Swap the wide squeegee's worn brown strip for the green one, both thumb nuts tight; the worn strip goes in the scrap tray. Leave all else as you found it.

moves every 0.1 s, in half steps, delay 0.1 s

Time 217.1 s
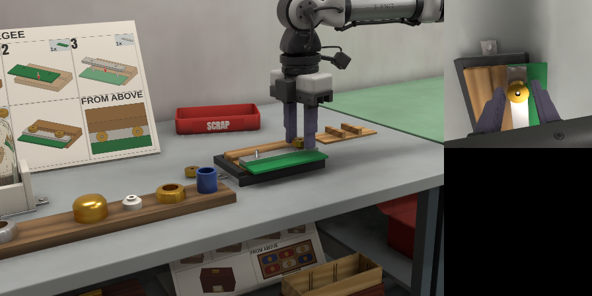C519 R532574464500600500558500418036e622515473

R500500500500408500500
R500500500500382500500
R499500502500380500500
R500500500500378500500
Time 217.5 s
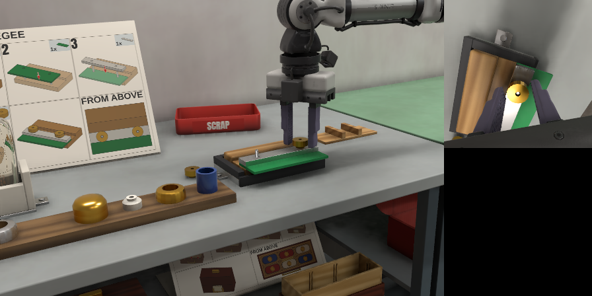C519 R532574464500600500590500455036e622514473

R500500500500378500500
R500500500500378500500
R500500500500380500500
R500500500500380500500e500498500
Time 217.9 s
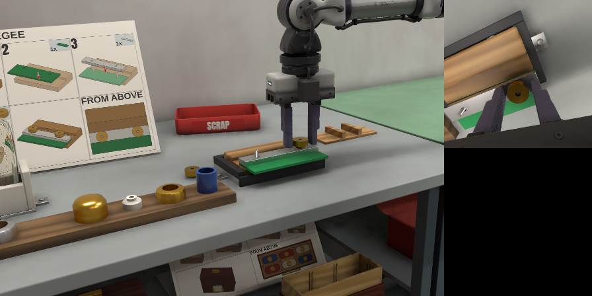C519 R532574465500600500589500546036e622511473

R500500500500380500500
R500500500500380500500
R500500500500380500500
R500500500500378500500
